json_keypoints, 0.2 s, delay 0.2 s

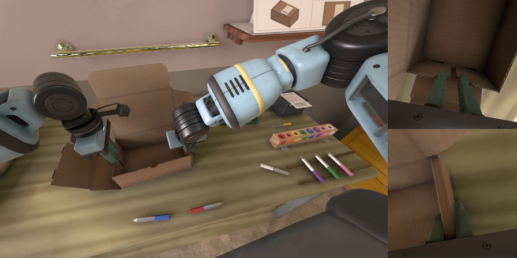R 536 -83 26, 43 1 -90, 3 -100 1, 10. L 518 135 81, 3 -6 -100, -100 -3 -3, 20. Base. Head -17 46. Camera 223 -24 431, 67 -20 -72, -29 -96 0
{"right": {"points": [484.3, -83.6, 134.5, 535.6, -67.8, 26.1, 536.4, -97.6, 26.3]}, "left": {"points": [514.1, 141.6, 200.7, 497.9, 134.3, 80.3, 537.8, 135.5, 81.5]}, "base": [0.0, 0.0, 0.000], "head": [-0.298, 0.801]}

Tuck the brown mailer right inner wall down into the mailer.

{"right": {"points": [486.9, -82.5, 121.6, 537.8, -64.8, 12.9, 538.8, -100.5, 13.4]}, "left": {"points": [515.5, 142.4, 189.0, 497.1, 135.7, 68.9, 538.0, 136.9, 69.5]}, "base": [0.1, 0.1, 0.001]}
